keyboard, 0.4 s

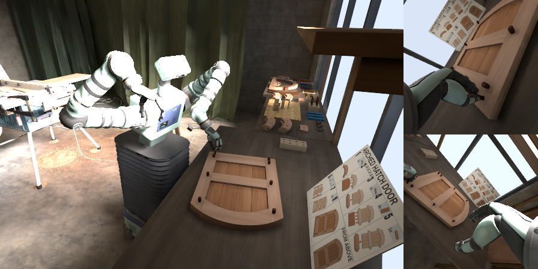R -173 295 769, 0 100 0, 96 0 -28, 59, tips 12 3 104, 18 75 105, 3 75 105. L 74 575 1045, 8 100 4, -83 5 56, 4, tips 13 -32 105, 20 -45 105, 5 -51 106. Base. Camera 641, 1 43 90, 100 -1 0

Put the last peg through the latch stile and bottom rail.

R> x1 L> f17 x4
